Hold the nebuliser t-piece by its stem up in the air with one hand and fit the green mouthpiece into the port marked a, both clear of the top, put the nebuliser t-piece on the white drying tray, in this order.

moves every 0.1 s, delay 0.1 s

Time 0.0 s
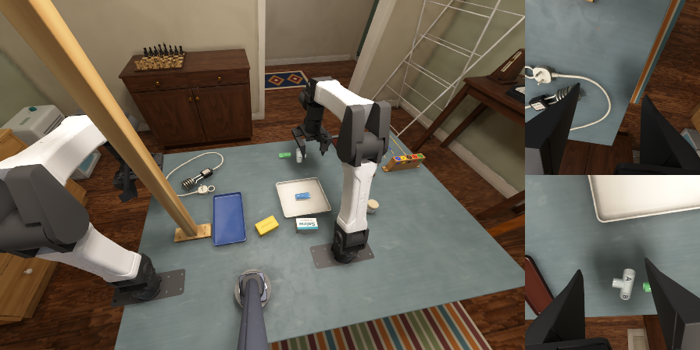C552 R547637376499600498401499484075 L406632329501600500401501483075

hold
R498501502500494502500
R496503506500486505496
R493505511501476508500
R490507517502467511497
R488509524503460513500
R487511528504456514497
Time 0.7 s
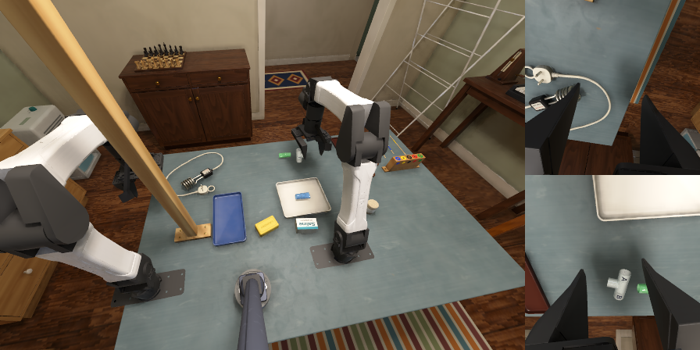C552 R546637377496600498404495472068 L406632329501600500401501483075

R485512530506454515500
R484513530507452515496
R483513531508452515500
R480513533510451516497
R478514534511451516500
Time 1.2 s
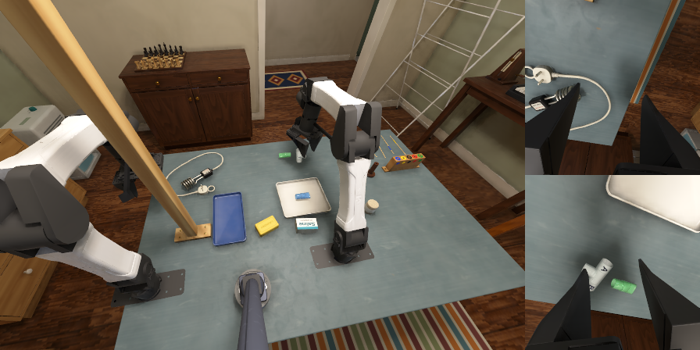C552 R544640384483598497427485433061 L406632329501600500401501483075

R477514534512451516497
R475514535513452516500
R473514536515453516496
R472513535515455516500
R472513533515457515500
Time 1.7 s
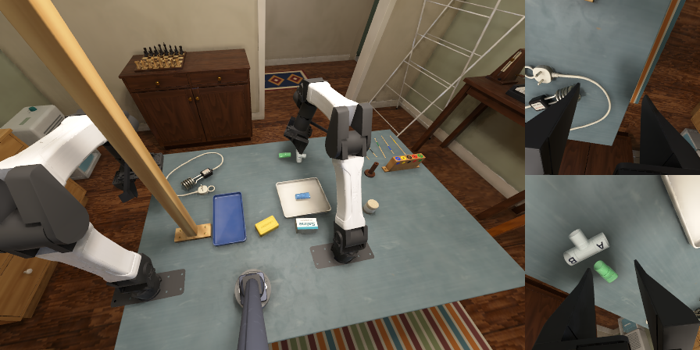C552 R538644394470595496470486406051 L406632329501600500401501483075

R474512531514463514500
R477511527512469511500
R482510520509477509500
R486508515
hold
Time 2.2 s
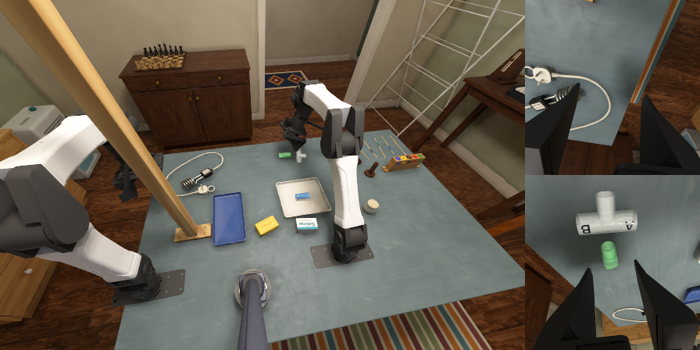C552 R532647403460591495507497400051 L406632329501600500401501483075

R491504508503493503500
hold
hold
R493504506502498502496
R489500513507506505500
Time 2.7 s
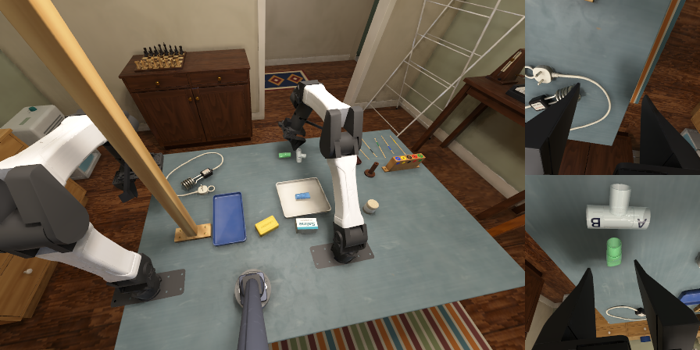C552 R531647404458591495514501401051 L406632329501600500401501483075

R485497519511513507496
R484505510510517507500
R485509497508516506500
R485509495507513505500
R487512497505509504500
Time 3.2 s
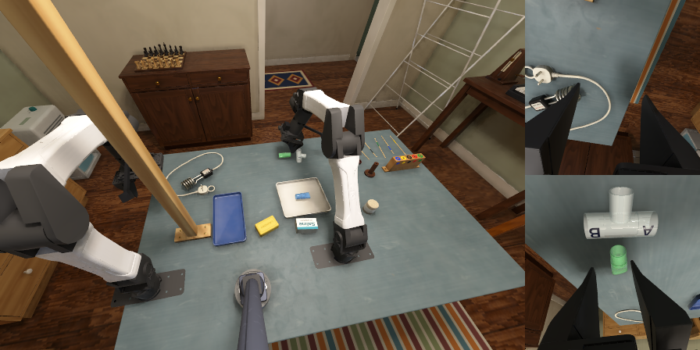C552 R530653404456590501505503400043 L406632329501600500401501483075

R490521502502506502500
R493528502500504501500
R495526500498502500500
R495523498
R495520497
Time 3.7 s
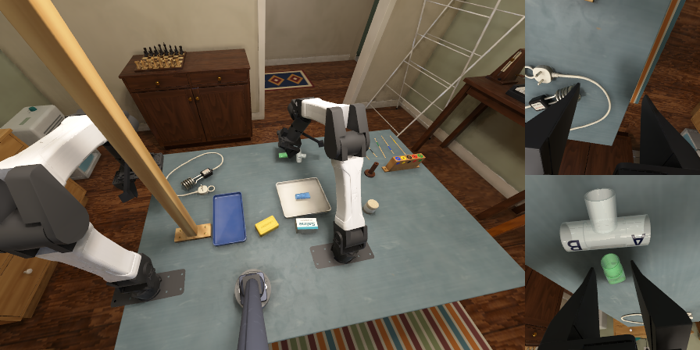C552 R528658402455589505498505400043 L406632329501600500401501483075

hold
hold
hold
R499502499500501502500
R500492502503501504500
R502490503504501505500
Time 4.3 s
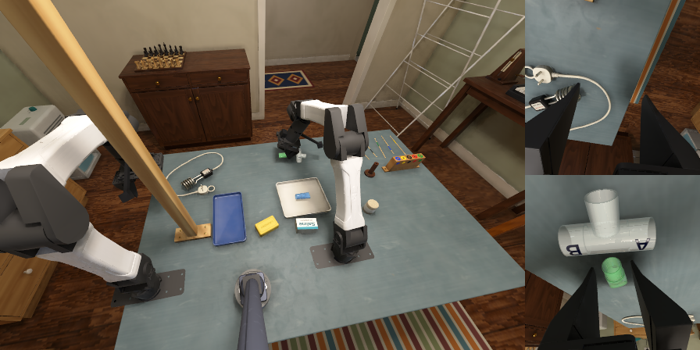C552 R528660403455589505498505400043 L406632329501600500401501483075

R502489503
R501488503
hold
hold
hold
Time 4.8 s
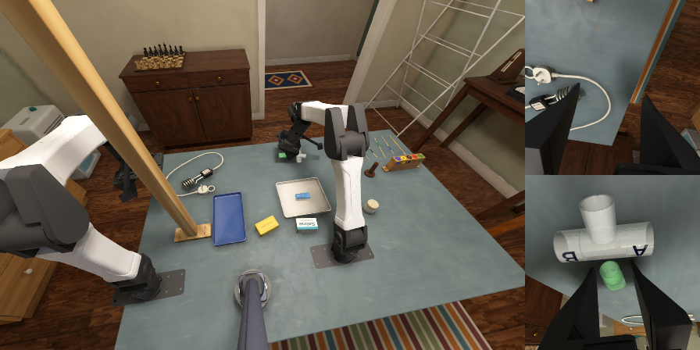C552 R528660403453588506497505400043 L406632329501600500401501483075

R500489503504499502460
R500489503504499502460
R500489502504499502460
hold
hold
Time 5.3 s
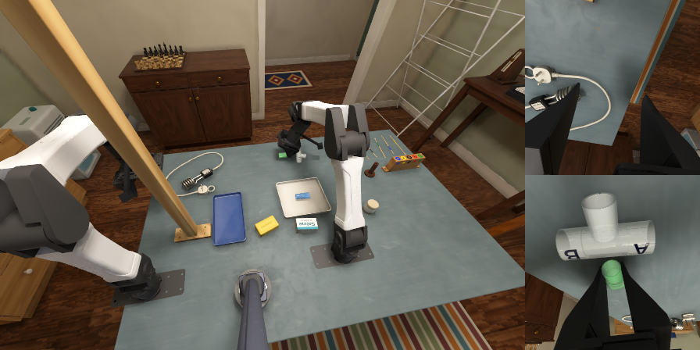C552 R528660403453588506497505400021 L406632329501600500401501483075

hold
R500489503
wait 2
R502482500502500502500 L506500513504498495500
R503475497500501501500 L513499527508497490496
R505465502501506501500 L520500544512495484500
R503456510502512501500 L526500561516494480496
R491458524505520502500 L529499575519494476500
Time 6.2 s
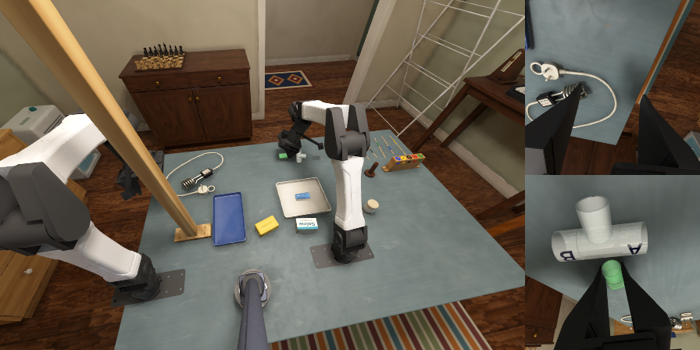C552 R529659402453588504496503400021 L409632333508600503402508482067

R476465534507526502500 L531498582520494473496
R455473536508530504500 L533494586521495471500
R435478536508532508500 L533490588522496469496
R416482533507532512500 L533486587522498468500
R407485528506532517500 L533483586523500466496
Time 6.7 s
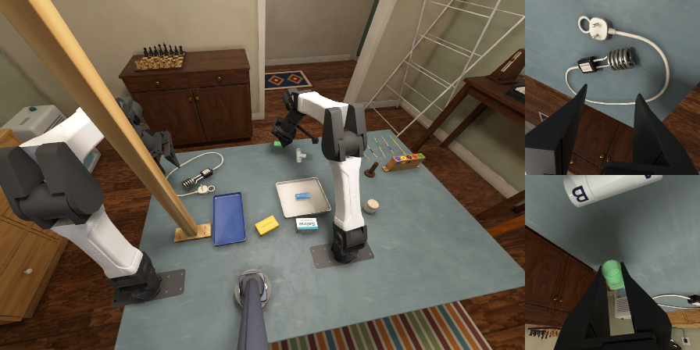C552 R519649410454586521472509404021 L418631358533592522409537482059

R406486523504533520500 L532481584523502465500
R409486518502532523500 L530479581523504464496
R410482514501531525500 L528478577523506463500
R409477512500530528500 L525477573522508464496
R407473508499528530500 L520479566521510466500
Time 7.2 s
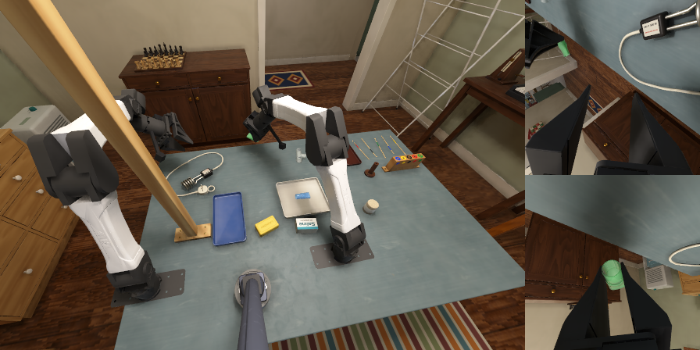C552 R487644412446575538445503417021 L427627384562568540427569497047

R407471503498525532500 L516483558520510470500
R410472497497522531500 L517491548516510475500
R415474492496518530500 L520498537512509480500
R426478489496514526500 L521504526508508485500
R438482490496510521500 L521508516504507490500
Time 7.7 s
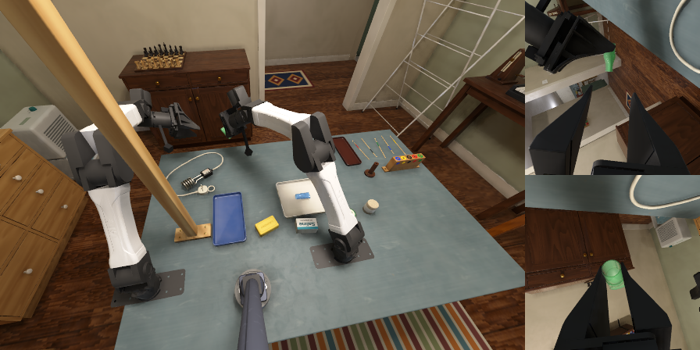C552 R457635408435559549431482430021 L433625401581540542449585516047

R455487494497507516500 L518509509501505493500
R470492500 L515509506500503496500
R482496504
L506505504
hold
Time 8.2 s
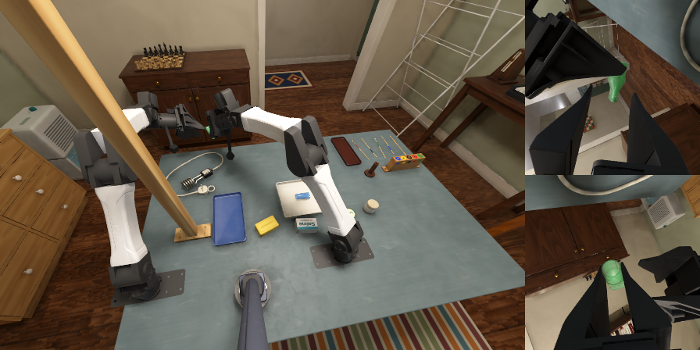C552 R445631404430551550431469434021 L437627404584535540454587519047

hold
L506506507501502495500
L509506511503503492500
L513512514503503491500
L517520515501503491500
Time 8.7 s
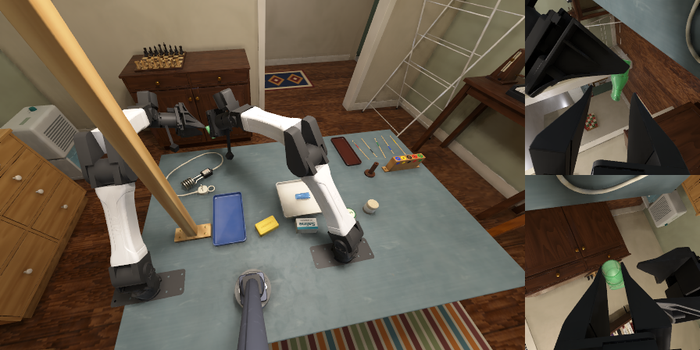C552 R445631404430551550431469435021 L437626405585533541456587522047

L519526516499501494500
L521527515498500497500
L522512510500500499500
L520496505503500500500
L516491502
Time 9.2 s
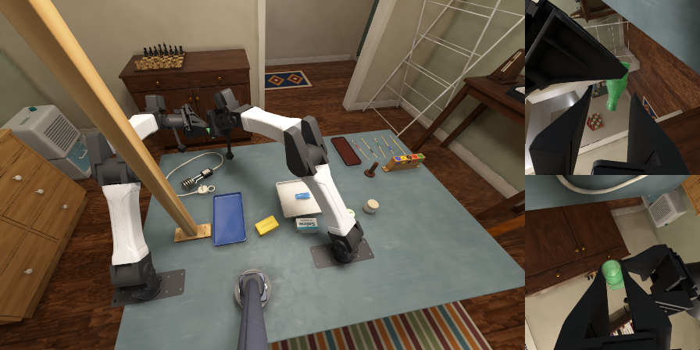C552 R445631404430551550431469435021 L442629410587528541460589524047

L511492501
L507492501
hold
hold
hold
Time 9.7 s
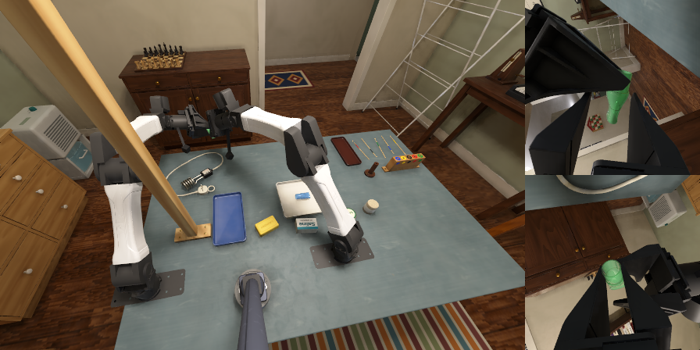C552 R445631404430551550431469435021 L445630410587528541461589524047

L503489500503499501460
L503489500503499501460
L503489500503499501466
hold
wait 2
R494503507501502502518
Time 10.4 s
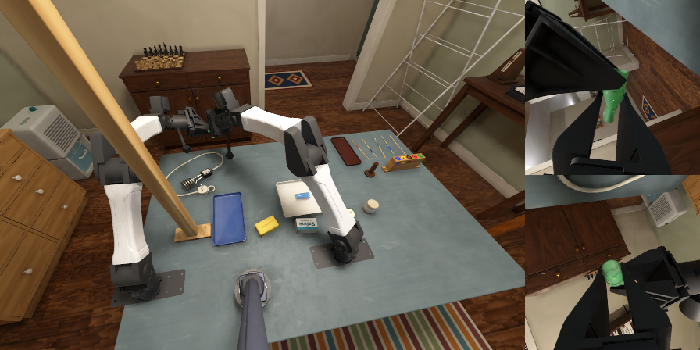C552 R445631404430550551431469435021 L445631411586528542459588524022

L505486498
hold
R496500506
R499490503502501503500
R505480498503500503500
R514477492504497501500
R526478485504495497500
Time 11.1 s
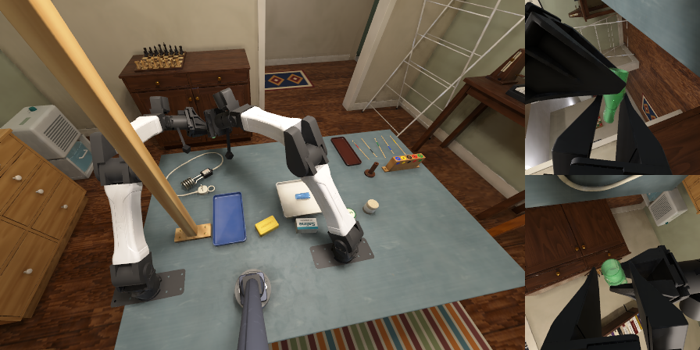C552 R444630405430550551430469435039 L445631411586528542459588524022

R543483481504492491500
R558488484505490485500
R571497495505489479500
R580511505504488474503
R583529514502486470500
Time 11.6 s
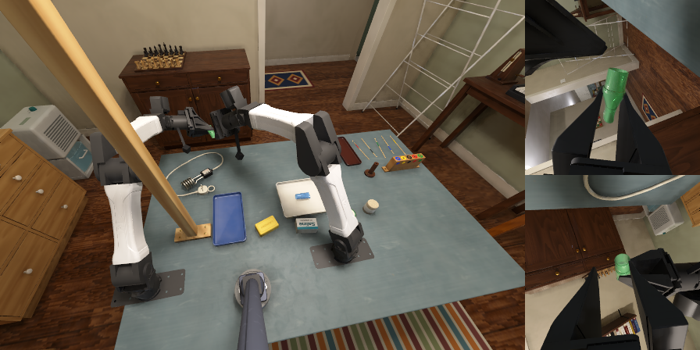C552 R456628401432555549432477431039 L445631411586528542459588524022

R585544516500484468500
R586545511498482468500
R586540507497479470500
R585536503496477471500
R586532499494474473500
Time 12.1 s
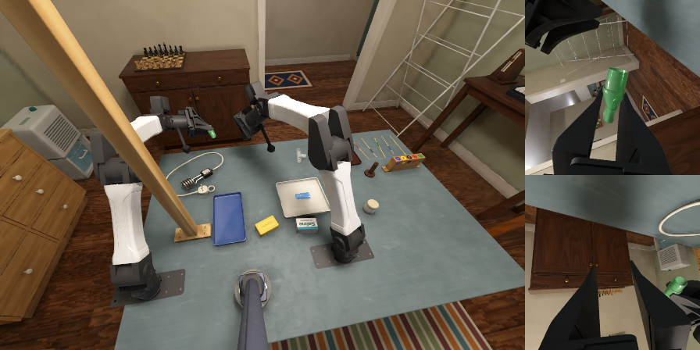C551 R489632414447572544436500423042 L449626417586528542459588524022

R587527495493473475500
R587523490491471478503
R586520484490469480500
R583517478488468483500
R580514476487469487500
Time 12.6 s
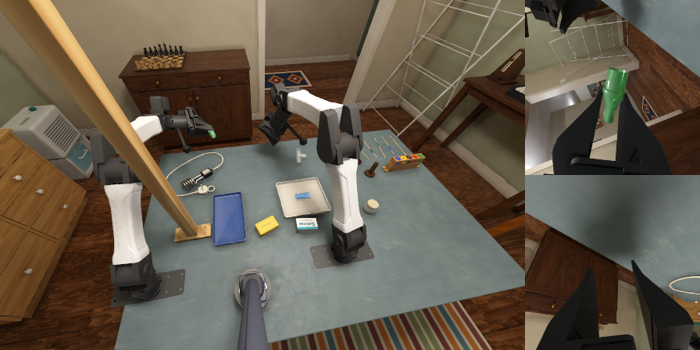C552 R515644409461587529456510411045 L445631411586528542459588524022

R575510475487472491500
R567507479489477494500
R556506483491483497500
R538505488493487499500
R522504493
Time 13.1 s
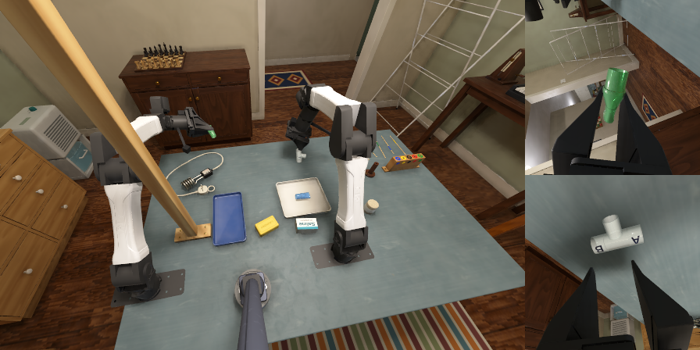C552 R543647403468594511479504402045 L445631411586528542459588524022

R509503496
hold
hold
hold
R495513505500497503497
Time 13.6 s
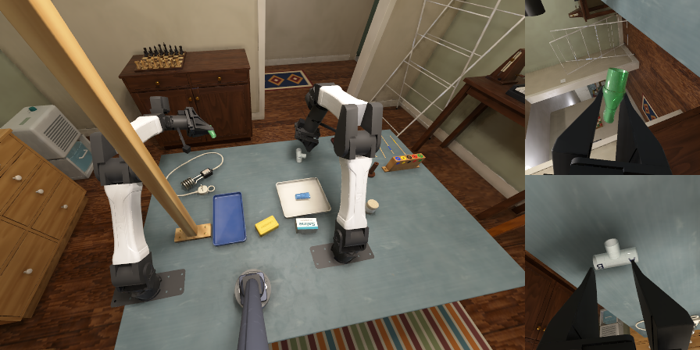C552 R549647401468595506485501401045 L445631411586528542459588524022

R493523508501497505495
R493533506501497506500
R494541503499497506500
R493543498497498504500
R492539498497499503500
